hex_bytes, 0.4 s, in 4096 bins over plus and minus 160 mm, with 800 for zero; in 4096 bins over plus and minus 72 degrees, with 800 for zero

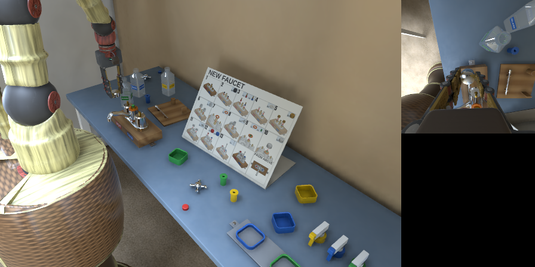R -363 667 1231, 0 100 0, 82 0 57, 36. Base. Camera 809, 0 59 81, 100 0 0

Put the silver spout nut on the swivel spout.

3B38CA6C380080F6A2CCB800800800
